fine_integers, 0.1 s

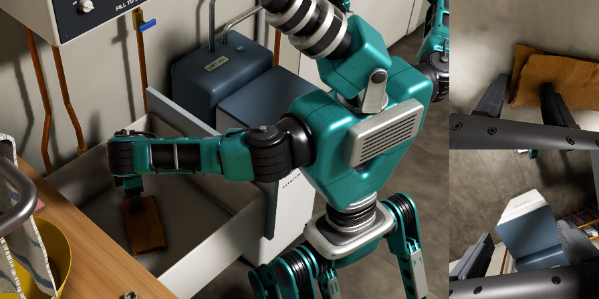R 380 -195 1018, 0 0 -100, 0 100 0, 94. L 459 350 648, -10 3 -99, -95 30 10, 51. Camera -669 788 2041, 59 -38 -71, -54 -84 0
37965,-19513,101845,3,31407,8,9400,45926,34990,64795,18182,-24859,-1267,5051

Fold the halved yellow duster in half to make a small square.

38012,-19474,101811,4,31413,2,9400,45755,35101,64594,18191,-24876,-1255,5052
